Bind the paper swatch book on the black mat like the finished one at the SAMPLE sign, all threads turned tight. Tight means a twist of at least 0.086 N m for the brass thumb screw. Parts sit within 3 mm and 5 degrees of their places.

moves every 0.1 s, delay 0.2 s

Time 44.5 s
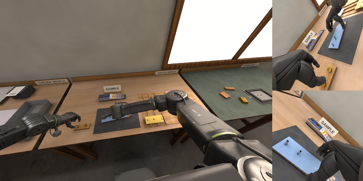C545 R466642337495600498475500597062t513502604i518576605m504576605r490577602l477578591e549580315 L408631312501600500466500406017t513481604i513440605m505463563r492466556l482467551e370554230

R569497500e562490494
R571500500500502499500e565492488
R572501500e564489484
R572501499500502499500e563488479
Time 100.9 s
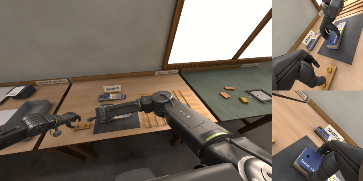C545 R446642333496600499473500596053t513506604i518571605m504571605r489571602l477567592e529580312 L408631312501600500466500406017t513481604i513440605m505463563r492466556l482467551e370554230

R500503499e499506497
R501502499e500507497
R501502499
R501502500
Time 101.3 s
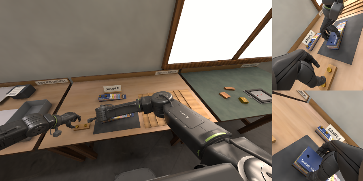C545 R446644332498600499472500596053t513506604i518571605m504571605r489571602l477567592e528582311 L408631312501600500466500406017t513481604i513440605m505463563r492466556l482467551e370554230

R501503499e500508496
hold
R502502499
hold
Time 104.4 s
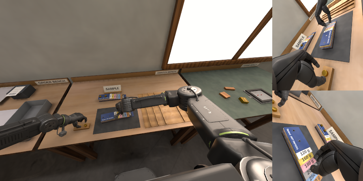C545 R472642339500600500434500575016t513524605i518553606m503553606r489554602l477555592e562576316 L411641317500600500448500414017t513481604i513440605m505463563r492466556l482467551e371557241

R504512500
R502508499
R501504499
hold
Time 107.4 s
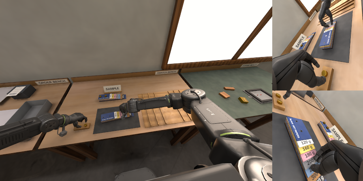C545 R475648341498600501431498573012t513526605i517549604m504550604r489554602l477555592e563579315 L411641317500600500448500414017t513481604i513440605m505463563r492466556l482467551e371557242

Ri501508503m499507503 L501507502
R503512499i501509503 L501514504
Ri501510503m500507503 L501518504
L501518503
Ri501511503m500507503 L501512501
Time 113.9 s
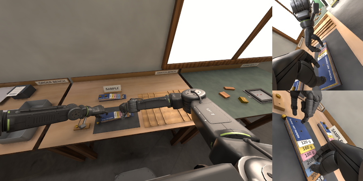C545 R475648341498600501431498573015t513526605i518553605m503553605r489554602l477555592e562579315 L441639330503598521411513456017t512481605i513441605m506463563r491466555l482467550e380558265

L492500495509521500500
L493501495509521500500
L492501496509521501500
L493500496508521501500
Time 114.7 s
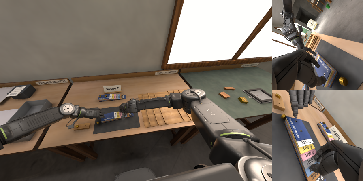C545 R475648341498600501431498573015t513526605i518553605m503553605r489554602l477555592e563579315 L437639327516593534401515503017t512481605i513441605m506463563r491466555l482467550e377570256

L493501496508521501500
L493502497508521500500e503502505
L493502497508521501500
Rm501503503 L493503497508520501500
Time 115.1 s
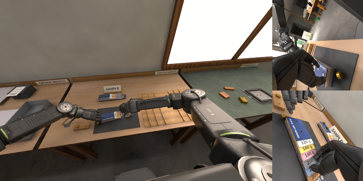C545 R475648342498600501431498573015t513526605i518553605m503553605r489554602l477555592e563579315 L434639326523589539405513528017t512481605i513441605m506463563r491466555l482467550e378572256

L493504496508520501500
Ri500509503 L491506495508520501500
L489509495508520501500
Rm500504502 L489512494507520501500
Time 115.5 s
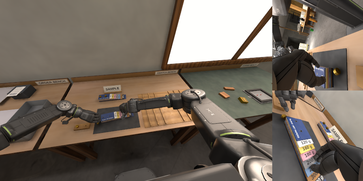C545 R475648342498600501431498573014t513526605i518553605m504552605r489554602l477555592e563579315 L432640324534585541416507554017t512481605i513441605m506463563r491466555l482467550e379573258

Ri500510502 L490513495507519501500
Rm500504501 L491512496506516501500
Ri500510501 L494508497504511501500
L498505499
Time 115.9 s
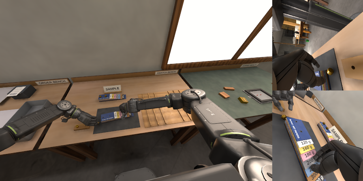C545 R475648342498600501431498573015t513526605i517552606m504553606r489554602l477555592e563579315 L428644322542582539430501572017t512481605i513441605m506463563r491466555l482467550e381576259

R503512499i501510501
Rm499503501
hold
hold
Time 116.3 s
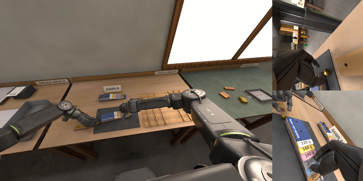C545 R475648341498600501431498573015t513526605i518553605m504554605r489554602l477555592e563579315 L428645322543581539434500575017t512481605i513441605m506463563r491466555l482467550e381576260

Rm499502502
hold
L501499500
Rm500501501
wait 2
Rm500501501 L503506501500499500500
L504511502500498500500
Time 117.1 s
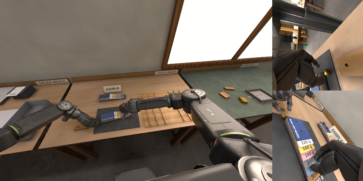C545 R475648341498600501431498573015t513526605i518553605m503554605r489554602l477555592e563579315 L428645321543581539434500575017t512481605i513441605m506463563r491466555l482467550e381576260

Rm500500501 L505513502
Ri500508501 L504512503
L504511503e505504507
L503510502
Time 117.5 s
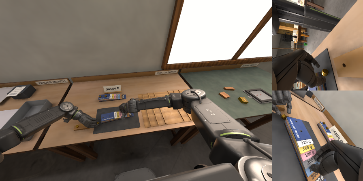C545 R475648341498600501431498573015t513526605i518553605m503554605r489554602l477555592e563579315 L429649322543581539432500574017t512481605i513441605m506463563r491466555l482467550e382578260

Ri500508502 L502507502
R503512498 L501503501500500500500
Rm500500502 L501501500
Lt501497500i500502500
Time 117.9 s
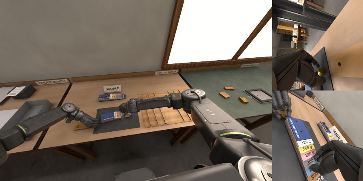C545 R475648341498600501431498573015t513526605i518553605m503553605r489554602l477555592e563579315 L430651323543581539432500574017t512481605i513441605m506463563r491466555l482467550e384579262

Lt501494500i500504500
Rm501500502 Lt500494500
Lt500495500i500504500
Ri500508503 Lt500496500i500504500
Lt500495500i500504500
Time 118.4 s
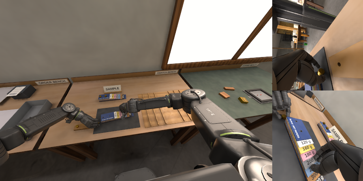C545 R475648341498600501431498573015t513526605i518553605m503553605r489554602l477555592e563579315 L430651323543581539432500574011t513477605i513444605m506463563r491466555l482467550e384579262

Lt500495500i500505500
Lt500497499i500503499
Rm500501501 Lt500493497i501507497m500500497r500500498l500500498
hold
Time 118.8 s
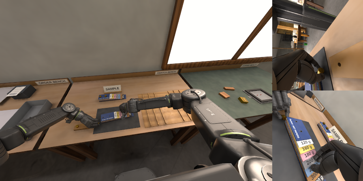C545 R475648341498600501431498573014t513526605i518552606m504552606r489554602l477555592e563579315 L430651323543581539432500574006t513473605i513446606m506463563r491466555l482467550e384579262

Ri500509502 Lt500491497i501509498r500500497l501500498
Lt501491498m500500497l501500498
Ri500510501m499501500 Lr500500498
Ri500509501 Lm500500497r500500498l500500498
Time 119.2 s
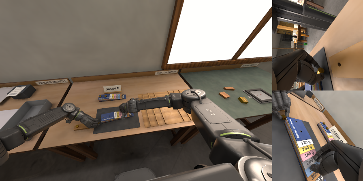C545 R475648341498600501431498573014t513526605i518552606m504552606r489554602l477555592e563579315 L430651323543581539432500574005t512473604i513447605m506463560r491466553l482467548e384579262

hold
R503512499i501509501 Lm500500497r500499498l500500498
hold
Rm500502501
hold
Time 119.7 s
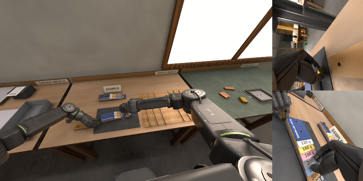C545 R475648341498600501431498573014t513526605i518553605m503552605r489554602l477555592e563579315 L430651323543581539432500574005t513473605i513447606m506463555r491466550l482467545e384579262

L501497500r500499499l500499499
R503512499i501508503 L501491501
Rm500502502 L501485501498499500500
L501482501496497499500
L500483501492493499500
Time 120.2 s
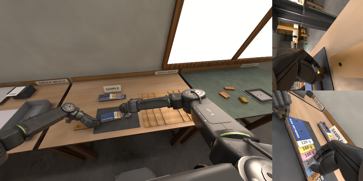C545 R475648341498600501431498573014t513526605i518553605m503552605r489554602l477555592e563579315 L430650323543581539432500574005t513473605i513447606m506463555r491465549l482466544e383579262

L501485502488490498500
Rm500503502 L501488502484487498500
Ri500508502 L501489502482486497500
L501489502482485497500e500495504
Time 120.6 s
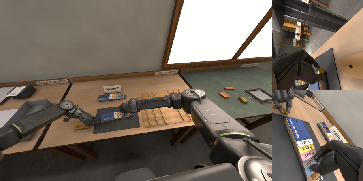C545 R475648342498600501431498573014t513526605i518553605m503552605r489554602l477555592e563579315 L430644323541584535426508567005t513473605i513447606m506463555r492465549l482466544e382576261

L501489502482485497500
L501490503482485497500
Rm500504501 L501492503482485497500
L503493503482485497500
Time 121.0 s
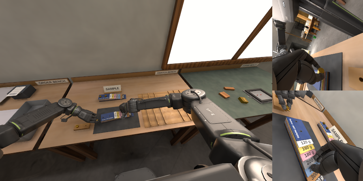C545 R475647342498600501431498573014t513526605i518553605m503552605r489554602l477555592e563579315 L430641323539589524418522552005t513473605i513447606m506463555r492465549l482466544e382575262

L504494504482485498500
L505495504483485498500
L506496505483485498500
L507498506483485497500
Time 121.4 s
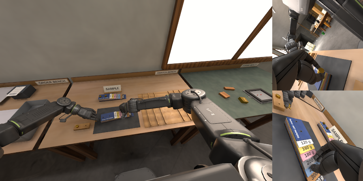C545 R475647342498600501431498573015t513526605i518553605m504553605r489554602l477555592e563579315 L431638323539592510410534528005t513473605i513447606m506463555r492465549l482466544e383575263

L508499507482485497500e505501508
R503513498 L509500508482485497500e505502507
L510501508482485497500e505505505
L510501507482485497500e505510502
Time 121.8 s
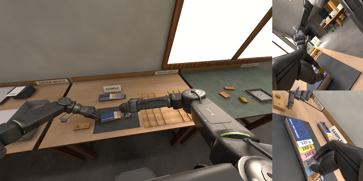C545 R475648342498600501431498573015t513526605i518553605m504553605r489554602l477555592e563579315 L433637325541591498409541504005t513473605i513447606m506463555r492465549l482466544e384575265

L509501507482485497500e505512500
Rm499501502 L509501508483485498500e505512500
R503512499 L509502507483485498500e504511499
L510502507483485498500e504512498
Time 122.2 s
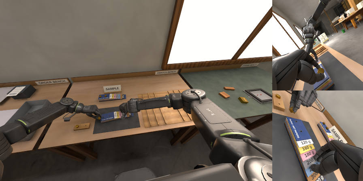C545 R475648341498600501431498573015t513526605i518553605m504554605r489554602l477555592e563579315 L436637327545588486412542479005t513473605i513447606m506463555r492465549l482466544e386579266

L510502507482485497500e505512498
L510502507482485497500e505512498
L510502507482485497500e505512499
Rm500501501 L509502508483485498500e503508498
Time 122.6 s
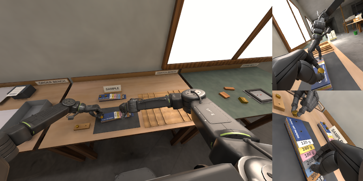C545 R475648341498600501431498573015t513526605i517552605m503553605r489554602l477555592e563579315 L440638329551583477419538456005t513473605i513447606m506463555r492465549l482466544e387583265

L509502507483485497500e502506498
L509501507483485497500e502504500
L509501507482485497500e502505498
L510501507482485498500e502506499
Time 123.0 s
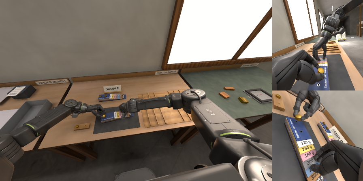C545 R475648341498600501431498573015t513526605i517553605m503553605r489554602l477555592e563579315 L443638331558575470430529435005t513473605i513447606m506463555r492465549l482466544e388585264

L510502507482485498500e502504499
L510502506482485497500e501501500
Ri501508501 L509503506483485497500
L507505505485487498500
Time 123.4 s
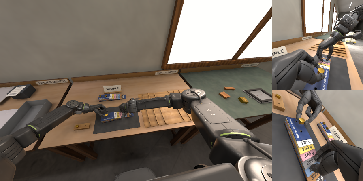C545 R475648341498600501431498573015t513526605i518553605m503553605r489554602l477555592e563579315 L446638333566567466443515419005t513473605i513447606m506463555r492465549l482466544e389586264

R503512498 L506509504489491499500
L505509503493494499500
R503512498
Rm500500502
